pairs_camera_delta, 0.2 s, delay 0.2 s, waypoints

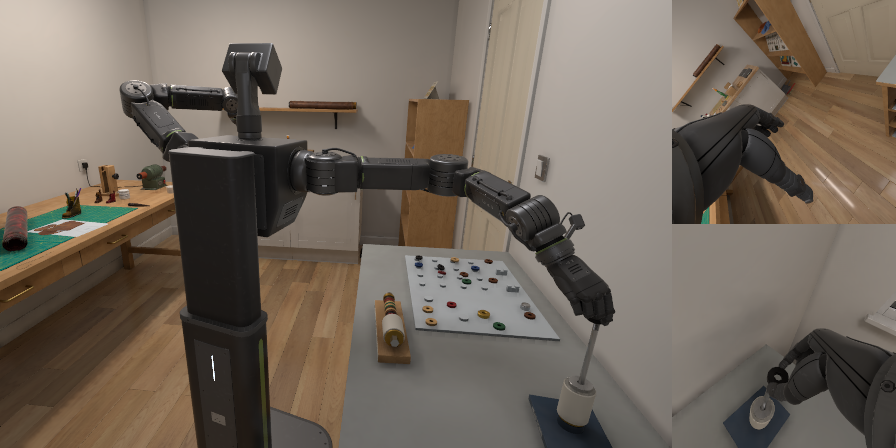R 463 161 682, 42 84 35, 15 31 -94, 14, tips 14 20 105, 13 56 105, 6 37 57, -9 35 50, -18 34 46. L -324 -294 1480, -2 95 31, -38 28 -88, 81, tips 13 10 103, 18 -89 104, 3 -89 105, -11 -90 102, -24 -88 86. Base. Camera 626, 2 -95 -31

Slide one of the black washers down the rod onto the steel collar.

R: position x=+5 y=+5 z=+3 rotation rx=+0.0 ry=+0.0 rz=-0.1 grip=-13 thumb thumb_x=+0 thumb_y=+5 thumb_z=-1 index index_x=+0 index_y=-5 index_z=-1 middle middle_x=+0 middle_y=+0 middle_z=+0 ring ring_x=+0 ring_y=+0 ring_z=+1 little little_x=+0 little_y=+0 little_z=+0 | L: position x=+0 y=+0 z=+0 rotation rx=+0.0 ry=+0.0 rz=-0.1 | base forward=+0 left=+0 turn_left=+0.0
